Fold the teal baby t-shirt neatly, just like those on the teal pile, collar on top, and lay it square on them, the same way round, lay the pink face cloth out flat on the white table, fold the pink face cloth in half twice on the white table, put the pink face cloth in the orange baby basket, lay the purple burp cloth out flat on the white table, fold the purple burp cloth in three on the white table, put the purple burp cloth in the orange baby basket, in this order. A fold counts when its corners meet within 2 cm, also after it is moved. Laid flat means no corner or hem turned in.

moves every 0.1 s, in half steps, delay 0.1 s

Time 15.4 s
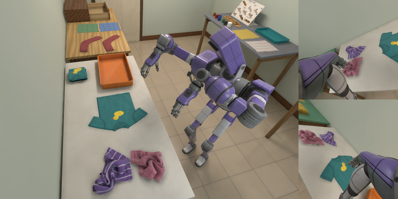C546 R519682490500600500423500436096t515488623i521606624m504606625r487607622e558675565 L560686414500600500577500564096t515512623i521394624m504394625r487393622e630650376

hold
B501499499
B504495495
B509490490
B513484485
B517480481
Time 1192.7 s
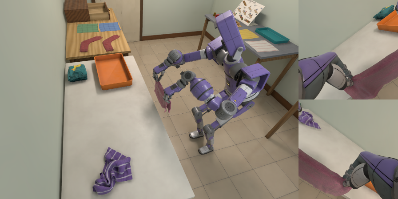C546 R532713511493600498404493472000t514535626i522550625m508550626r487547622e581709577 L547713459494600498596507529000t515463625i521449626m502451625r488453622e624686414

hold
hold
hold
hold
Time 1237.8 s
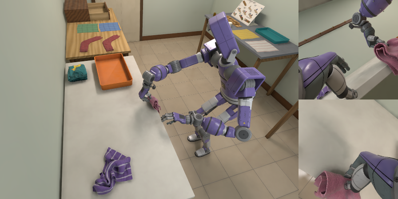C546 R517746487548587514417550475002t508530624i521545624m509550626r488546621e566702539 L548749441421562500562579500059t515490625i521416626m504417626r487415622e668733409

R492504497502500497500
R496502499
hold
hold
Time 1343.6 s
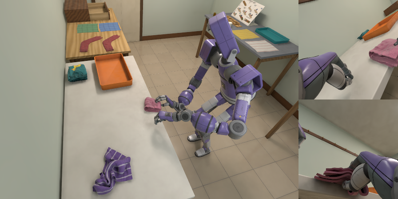C546 R535754489404508472484404524012t516531625i521558626m504558626r488555622e624753556 L533745437459591509588542479000t513457622i522449626m503450626r487449622e641704393

R501504498t499508499i500492499m500493499r500494500
Rt499504499i500491498m500492499r500494499
Rm500491498r500494499
R498502499t500514496i500492497m501495497
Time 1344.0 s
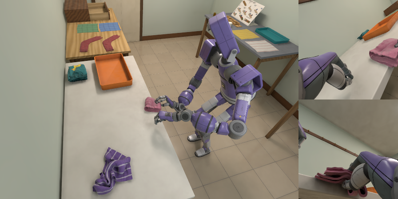C546 R535755489404508472485404524009t515529626i521554626m503554627r487551623e623753556 L533745437459591509588542479000t513457622i522449626m503450626r487449622e641704393

Rt502528491i499486495m501493495
Rt504540484i498480491m502489493r502493497
Rt504541481i497478489m501487493r502492496
hold
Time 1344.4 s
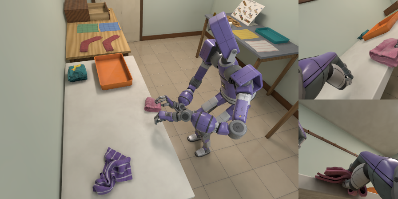C546 R535754489404508472485404524006t515532626i521553626m504554627r487550623e623753556 L533745437459591509588542479000t513457622i522449626m503450626r487449622e641704393

Ri498477489
Rr501494497
hold
Ri498476489
R497502501499500497500
R496494499505498492500
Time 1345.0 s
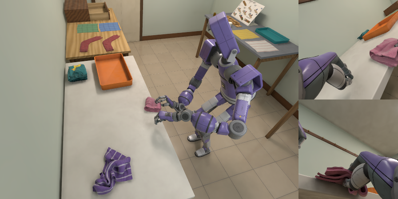C546 R535754489404508472485404524005t515534625i521554627m502554626r487548622e623753555 L533745437459591509588542479000t513457622i522449626m503450626r487449622e641704393

R496484499510496488500
R494480498511496486500t504539482e505498529
R494480498511496486500e499498528
R494480498513496487500e500498526
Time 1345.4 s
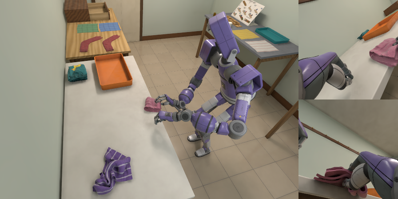C546 R534752488406517471478404518005t516533625i522553627m502553626r487546621e625753559 L533745437459591510588542479000t513457622i522449626m503450626r487449622e641704393

R496480499513494487500e505498522
R497482498512494489500e506498516
R497480498512496489500
R494478498511496486500m503488494
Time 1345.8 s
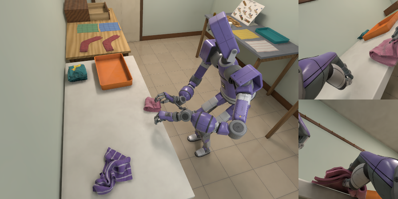C546 R533749488409528470468406508005t516533625i522553626m502553626r488545620e625752564 L533745437459591509588542479000t513457622i522449626m503450626r487449622e641704393

R492476497511496483500e506502502
R492476497512496482500e494498506
R491476496512496482500e489498502
R491476496512496482500
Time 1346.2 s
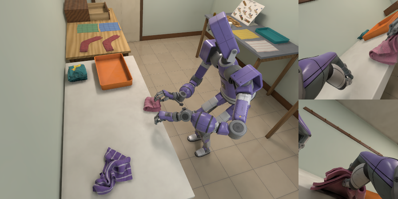C546 R532744487414541470457410500005t517533626i522553626m503552626r488544620e626752564 L533745437459591510588542479000t513457622i522449626m503450626r487449622e641704393

R491476496512496482500
R488474497512496482500t503540481
R489478495512496482500
R489478495512496482500
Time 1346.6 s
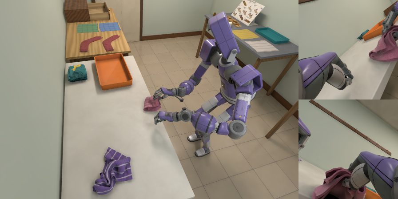C546 R530740487421554472446416491004t517533626i522553626m503552626r488544620e623752564 L533745437459591509588542479000t513457622i522449626m503450626r487449622e641704393

R491478496512496482500
R486476496511496479500
R484474495512496477500
R483474494510496478500
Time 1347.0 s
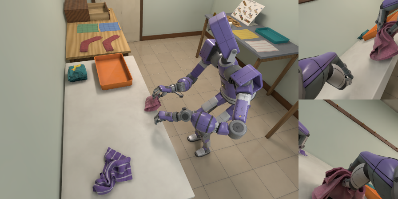C546 R528735486430566475436425483004t517533626i522553626m503552626r488544620e613749564 L533745437459591509588542479000t513457622i522449626m503450626r487449622e641704393

R481472492510494478500
R481474492510496478500
R481474492512496477500
R481474492511496476500
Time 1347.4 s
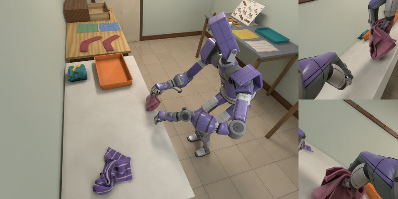C546 R525730485442578478426438476004t517533626i522552626m503551625r488543620e601744561 L533745437459591509588542479000t513457622i522449626m503450626r487449622e641704393

R483474494510496478500e445464478
R483474494509498479500
R482476495508498481500
R483478494506500483500
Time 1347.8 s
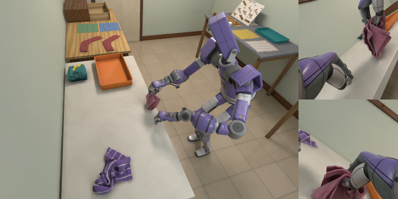C546 R521726484455588483418452470004t517533626i522552626m503551625r488543620e590737556 L533745437459591509588542479000t513457622i522449626m503450626r487449622e641704393

R482478495506500483500
R483478494506500483500e465464477
R484476495506500483500e462458485
R483478496506500483500e463456488
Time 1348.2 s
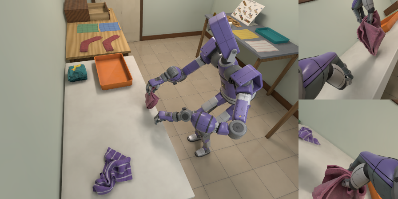C546 R518721482467593487413464467004t517532626i522552626m503551625r488543620e583730550 L533745437459591509588542479000t513457622i522449626m503450626r487449622e641704393

R483478496505500484500e465458487
R491486496504500491500e479472491
Lt501498500
R500500500501500498500
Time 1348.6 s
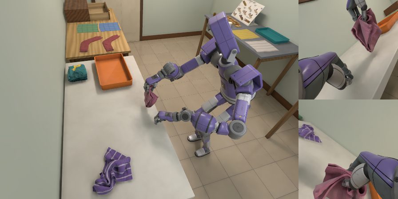C546 R516717482476597491409474466004t517532626i522552626m503551625r488543620e576723548 L533745437459591509588542479000t513457622i522449626m503450626r487449622e641704394

hold
hold
hold
hold
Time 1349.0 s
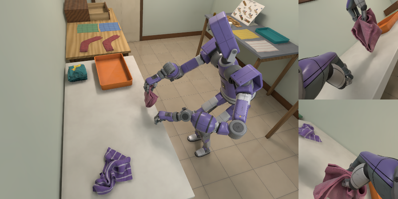C546 R516717482476597491409475466004t517532626i522552626m503551625r488543620e576722548 L533745437459591509588542479000t513457623i522449626m503450626r487449622e641704394

hold
hold
hold
hold
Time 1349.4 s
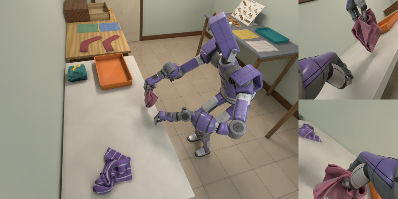C546 R516717482476597491409475466004t517532626i522552626m503551625r488543620e576722548 L533745437459591509588542479000t513457623i522449626m503450626r487449622e641704394

hold
hold
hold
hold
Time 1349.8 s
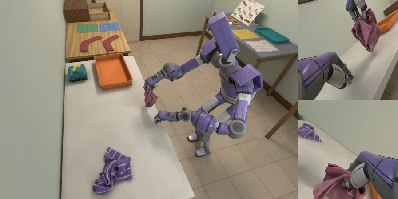C546 R516717482476597491409475466004t517532626i522552626m503551625r488543620e576722548 L533745437459591509588542479000t513457623i522449626m503450626r487449622e641704394

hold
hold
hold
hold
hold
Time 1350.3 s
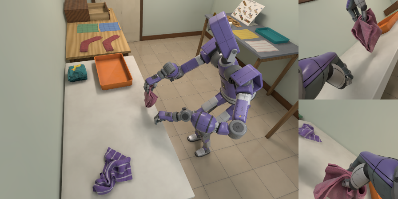C546 R516717482476597491409475466004t517532626i522552626m503551625r488543620e576722548 L533745437459591509588542479000t513457623i522449626m503450626r487449622e641704394

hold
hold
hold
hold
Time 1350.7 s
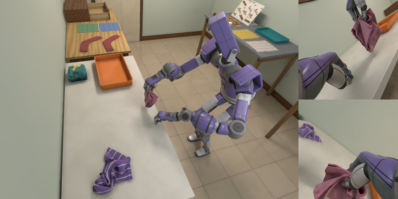C546 R516717482476597491409475466004t517532626i522552626m503551625r488543620e576722548 L533745437459591509588542479000t513457623i522449626m503450626r487449622e641704394

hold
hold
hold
R494500494498496499500
R487500487498492499500e488486507 Lt501499499
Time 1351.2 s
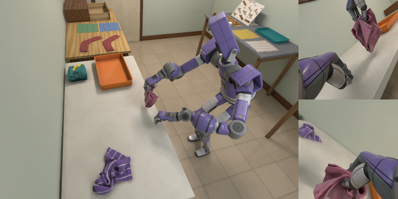C546 R515717482476597491409475466004t517532626i522552626m503551625r488543620e576722548 L533745437459591509588542479000t513457623i522449626m503450626r487449622e641704394

R481500478500488500500e482476510
R476502475500486500500e482478505
R475502472499482502500 Li500502500
R477504473498482503500
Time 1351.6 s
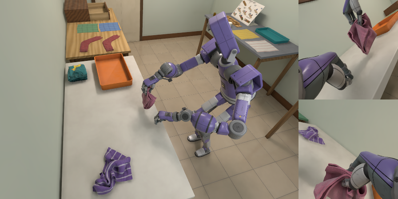C546 R511718477477597489413475458004t518533626i522552626m503550625r488543620e574719549 L533745437459591509588542479000t513457622i522449626m503450626r487449622e641704394

R482506476498482503500
R485510483496484502500
R490510489495484504500 Lt501498500
R494514494497486505500
